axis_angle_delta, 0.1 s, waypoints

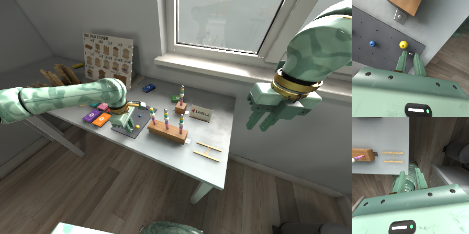R 439 -188 212, 0 1 -100, 0 -100 -1, 26. L 499 268 36, 1 -1 -100, -100 0 -1, 19. Base. Camera 205 11 475, 66 9 -74, 14 -99 0

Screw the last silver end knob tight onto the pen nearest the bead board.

right position: 0.1 0.0 0.0; rotation: -0.77 0.48 0.42 0.2
left position: 0.0 -0.1 -1.1; rotation: -0.41 -0.22 -0.89 0.1
base: 0.0 0.0 0.0
